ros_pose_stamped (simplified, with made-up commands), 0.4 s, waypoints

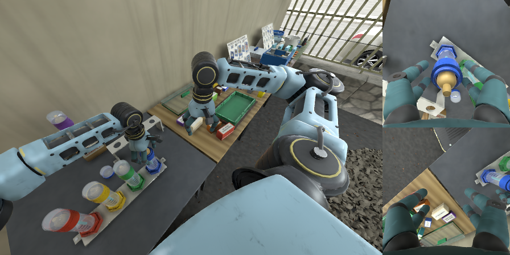R 342 -280 263, 0 0 -100, 44 90 0, 68, tips 18 -42 131, 19 42 131, -19 42 131, -19 -42 131. L 444 -77 149, 0 0 -100, -71 70 0, 64, tips 19 40 130, 19 -40 131, -19 -40 131, -19 39 131. Base. Camera 114 -52 633, 51 -41 -76, -63 -78 0
right_pose: {position: {x: 0.3420, y: -0.2801, z: 0.2634}, orientation: {x: -0.227, y: -0.974, z: -0.001, w: 0.002}}
right_gripper: {position: 0.0676}
right_thumb: {thumb_x: 0.0183, thumb_y: -0.0420, thumb_z: 0.1307}
right_index: {index_x: 0.0186, index_y: 0.0417, index_z: 0.1308}
right_middle: {middle_x: -0.0186, middle_y: 0.0419, middle_z: 0.1311}
right_ring: {ring_x: -0.0186, ring_y: -0.0419, ring_z: 0.1310}
left_pose: {position: {x: 0.4443, y: -0.0769, z: 0.1489}, orientation: {x: 0.386, y: -0.922, z: 0.000, w: 0.000}}
left_gripper: {position: 0.0638}
left_thumb: {thumb_x: 0.0195, thumb_y: 0.0404, thumb_z: 0.1301}
left_index: {index_x: 0.0186, index_y: -0.0396, index_z: 0.1307}
left_middle: {middle_x: -0.0186, middle_y: -0.0396, middle_z: 0.1306}
left_ring: {ring_x: -0.0186, ring_y: 0.0390, ring_z: 0.1307}
base: {forward: 0.0000, left: 0.0000, turn_left: 0.000}

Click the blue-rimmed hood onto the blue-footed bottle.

right_pose: {position: {x: 0.3416, y: -0.2800, z: 0.2636}, orientation: {x: -0.227, y: -0.974, z: -0.002, w: 0.002}}
right_gripper: {position: 0.0677}
right_thumb: {thumb_x: 0.0184, thumb_y: -0.0428, thumb_z: 0.1305}
right_index: {index_x: 0.0186, index_y: 0.0427, index_z: 0.1306}
right_middle: {middle_x: -0.0186, middle_y: 0.0425, middle_z: 0.1309}
right_ring: {ring_x: -0.0186, ring_y: -0.0429, ring_z: 0.1308}
left_pose: {position: {x: 0.4556, y: -0.0584, z: 0.2198}, orientation: {x: 0.314, y: -0.949, z: -0.001, w: 0.000}}
left_gripper: {position: 0.0662}
left_thumb: {thumb_x: 0.0184, thumb_y: 0.0409, thumb_z: 0.1311}
left_index: {index_x: 0.0186, index_y: -0.0411, index_z: 0.1306}
left_middle: {middle_x: -0.0186, middle_y: -0.0418, middle_z: 0.1305}
left_ring: {ring_x: -0.0186, ring_y: 0.0419, ring_z: 0.1305}
